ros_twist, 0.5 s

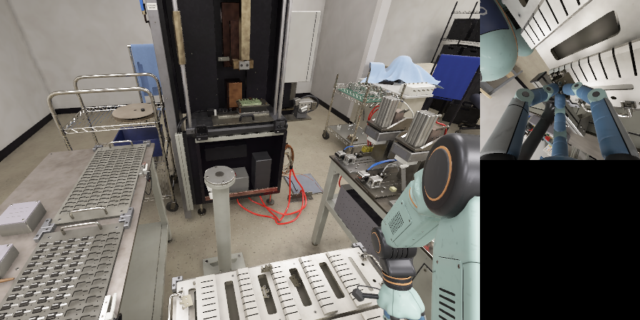R 201 -236 875, -57 1 -82, 40 -87 -28, 7, tips 0 -11 147, 10 8 145, -9 6 146. Base. Camera 60 193 1550, 82 -16 -54, -19 -98 0

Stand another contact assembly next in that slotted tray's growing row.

twist: {linear: {x: -0.004, y: -0.003, z: -0.026}, angular: {x: 0.00, y: 0.00, z: 0.00}}
gripper: {position: 0.000}
thumb: {thumb_x: 0.000, thumb_y: -0.002, thumb_z: 0.000}
index: {index_x: 0.004, index_y: 0.002, index_z: 0.003}
middle: {middle_x: -0.004, middle_y: 0.000, middle_z: 0.002}
cmd_vel: {linear: {x: 0.000, y: 0.000}, angular: {z: 0.000}}
